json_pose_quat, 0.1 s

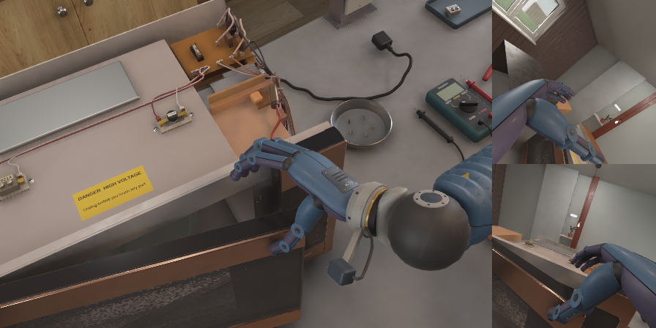R 711 -310 375, 64 17 -75, 70 -53 47, 96, tips 16 -15 141, 23 96 143, 6 97 142, -10 97 137. L 655 46 638, 65 -75 9, -76 -65 5, 116, tips 15 27 139, 23 -111 142, 6 -111 142, -11 -111 137. Camera 519 33 1037, 30 -50 -82, -90 -44 -6
{"right": {"position": [0.711, -0.310, 0.375], "rotation": [0.092, 0.806, 0.474, 0.342], "gripper": 0.096, "thumb": [0.016, -0.015, 0.141], "index": [0.023, 0.096, 0.143], "middle": [0.006, 0.097, 0.142], "ring": [-0.010, 0.097, 0.137]}, "left": {"position": [0.655, 0.046, 0.638], "rotation": [0.324, 0.622, -0.264, 0.662], "gripper": 0.116, "thumb": [0.015, 0.027, 0.139], "index": [0.023, -0.111, 0.142], "middle": [0.006, -0.111, 0.142], "ring": [-0.011, -0.111, 0.137]}}

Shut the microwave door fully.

{"right": {"position": [0.734, -0.338, 0.374], "rotation": [0.093, 0.806, 0.473, 0.343], "gripper": 0.095, "thumb": [0.015, -0.014, 0.142]}, "left": {"rotation": [0.324, 0.622, -0.263, 0.662]}}
